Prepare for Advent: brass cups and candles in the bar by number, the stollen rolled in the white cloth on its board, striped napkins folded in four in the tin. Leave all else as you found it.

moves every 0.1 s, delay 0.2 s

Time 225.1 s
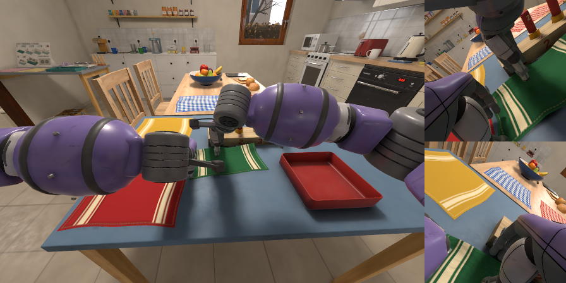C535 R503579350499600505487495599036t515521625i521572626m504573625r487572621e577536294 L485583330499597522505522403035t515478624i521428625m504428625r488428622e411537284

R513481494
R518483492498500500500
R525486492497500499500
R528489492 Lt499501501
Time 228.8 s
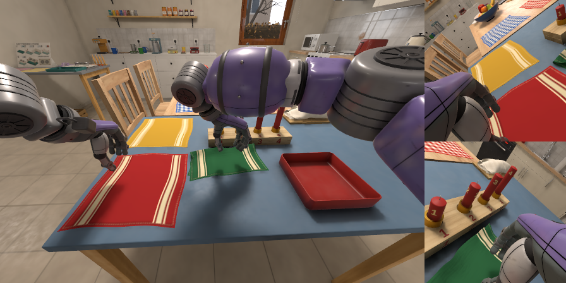C535 R512573342500600501596500529039t515520625i521574626m504574625r487574621e553520298 L436567322500600504502504400040t515481625i521426625m504426625r488425622e379531247

R497514499500509500500 L482497497498500500500e496501488
R498518500 L485498497
R498519500 L489498498499500500500
R500515500 L492500499
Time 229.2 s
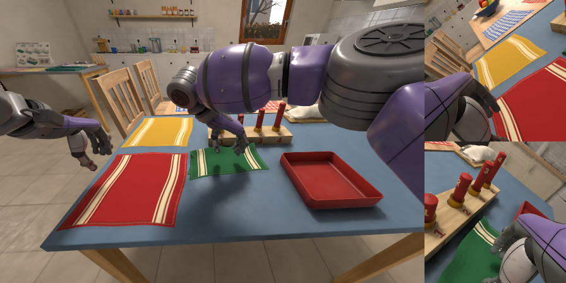C535 R511575339500600501599499515040t515520625i521574626m504574625r487574621e547513295 L428562318500600501502501400040t515481625i521426625m504426625r488425622e377528238

R500507500
hold
hold
L500500500
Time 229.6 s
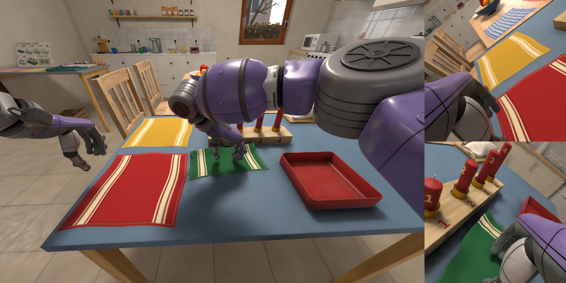C535 R511579339500600501599500516040t515520625i521574626m504574625r487574621e547516295 L426563317500600500502500400040t515481625i521426625m504426625r488425622e377529237

hold
R501503500
R501507500
R501509500
R500507500
R500505500
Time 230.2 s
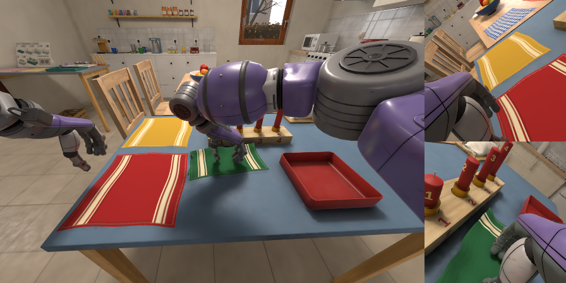C535 R511581339500600500599500516040t515520625i521574626m504574625r487574621e547517295 L425563317500600500502500400040t515481625i521426625m504426625r488425622e377529237

R500504500
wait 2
Rt500506500i500494500m500495500r500495500
hold
Ri500494500m500495500
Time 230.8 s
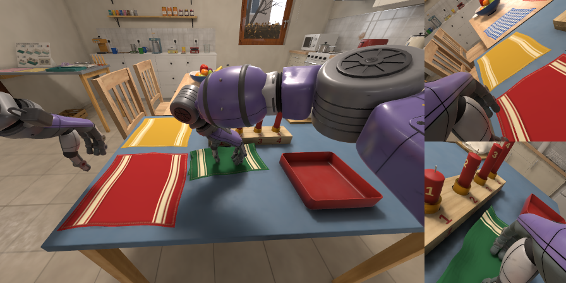C535 R511582339500600501599500516039t515520624i521574626m504574625r487574621e547517296 L425563317500600500502500400040t515481625i521426625m504426625r488425622e377529237

Rt500505500i500494500m500495500r500496500
Rt501505500i500494500m500495500r500496500
Rt501505500i500494500m500495500r500496500
Rt501506500i500493500m500495500r500496500
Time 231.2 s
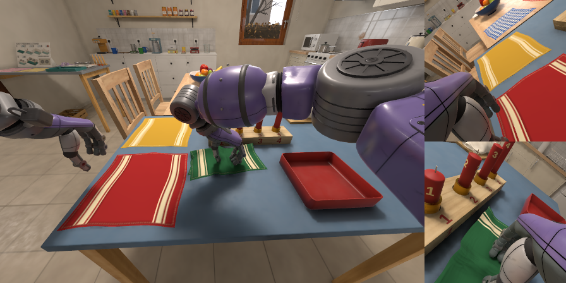C535 R511582339500600501599500516028t514524625i521566626m504567625r487568621e547517296 L426563317500600500502500400040t515481625i521426625m504426625r488425622e377529237

Rt500506500i500493500m500495500r500496500
R501503500499500499500t500506499i500493499m500495500r500496500
Rt500507499i500493499m500495500r500496500
Ri500493500m500495500r500496500
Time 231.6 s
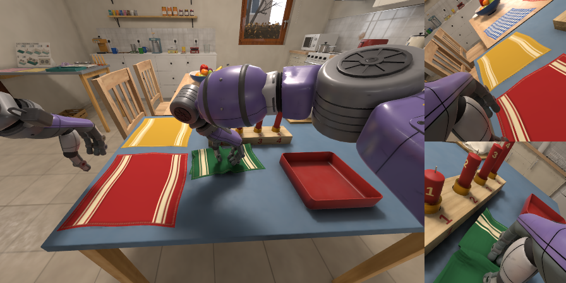C535 R511582339500600501599500516016t515529625i521559626m504561625r487563621e547517296 L426563317500600500502500400040t515481625i521426625m504426625r488425622e377529237

Rm500495500r500496500
R500503500t500504500i500493499m500495500r500495500
Rt500505500i500494498m500495500r500495500
Rm500495500r500495500
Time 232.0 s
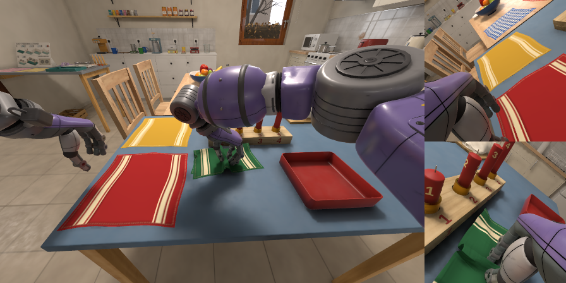C535 R511582339501600500599499516005t515533624i521552626m504555625r487558621e547517296 L426563317500600500502500400040t515481625i521426625m504426625r488425622e377529237

Rt500501500m500494500r500495500
Rt501504499i499499500m500498499r500494500
Rt501512497i499495498m500497498r500494500
Rt502520494i498490496m501496497
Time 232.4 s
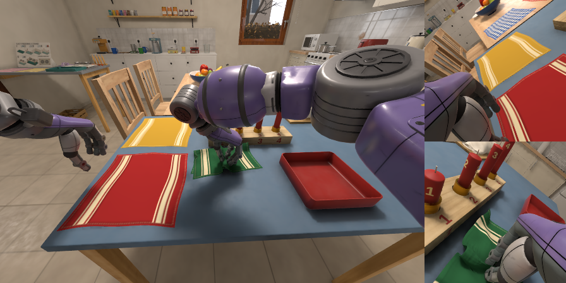C535 R511582339501600500599499516001t515534625i522549625m504550626r487552622e547517296 L426563317500600500502500400040t515481625i521426625m504426625r488425622e377529237

Rt503524491i498488495m501495497
Rm501494497
Ri499487494
Rm500495498
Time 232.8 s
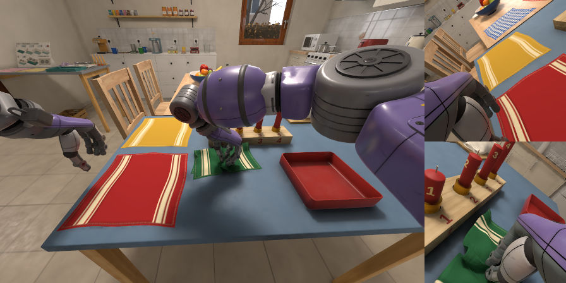C535 R511582339500600500599500516000t514536625i519549625m504549625r487547622e547517296 L426563317500600500502500400040t515481625i521426625m504426625r488425622e377529237

hold
hold
hold
R501501500
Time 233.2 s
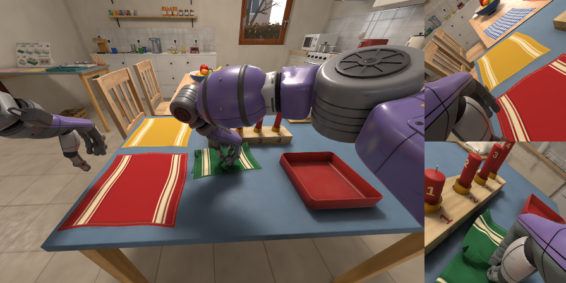C535 R511582339500600500599500516000t513536624i517551625m504549625r487547621e547517296 L426563317500600500502500400040t515481625i521426625m504426625r488425622e377529237

R501498500
R500494500
R500490499
R500486499
R500484499
R500481499
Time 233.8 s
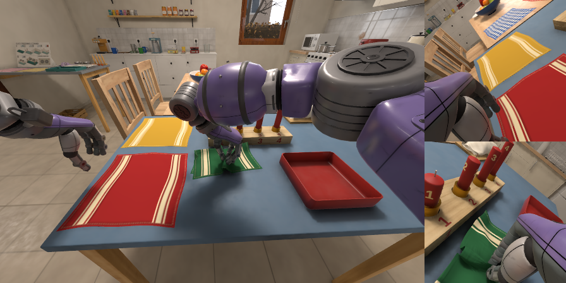C535 R511579339501600500599499516000t513537624i517551625m504549625r487547621e547515295 L425563317500600500502500400040t515481625i521426625m504426625r488425622e377529237

R500479499
R500477499
R500476499500499500500
R500476499500497500500
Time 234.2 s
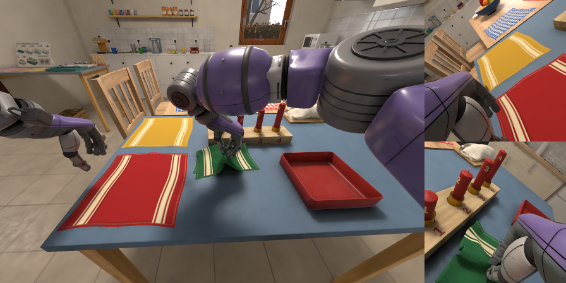C535 R511571339501600500599499516000t513537624i517551625m504549625r487547621e547511294 L426563317500600500502500400040t515481625i521426625m504426625r488425622e377529237

R500476498500495500500
R500477499500494500500
R500478500500493500500
R500480500500492500500
